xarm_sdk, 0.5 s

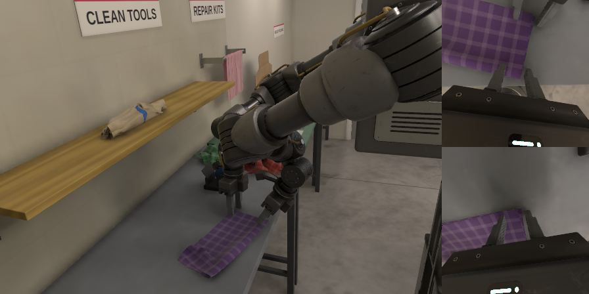R 492 -111 20, 1 5 -100, -21 -98 -5, 38. L 382 -84 23, 50 -6 -86, -19 -98 -5, 38. Base. Camera 128 759 637, 38 -84 -38, -92 -38 -8
right.set_servo_cartesian([491.7, -111.1, 20.3, -176.9, 0.1, -12.2])
right.set_gripper_position(293)
left.set_servo_cartesian([382.5, -84.1, 22.9, -176.9, -30.2, -12.5])
left.set_gripper_position(293)
base.move(0.0, 0.0, 0.0)

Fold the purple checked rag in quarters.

right.set_servo_cartesian([492.1, -111.1, 16.5, -176.9, 0.1, -12.1])
left.set_servo_cartesian([384.2, -84.2, 19.5, -176.9, -30.2, -12.5])
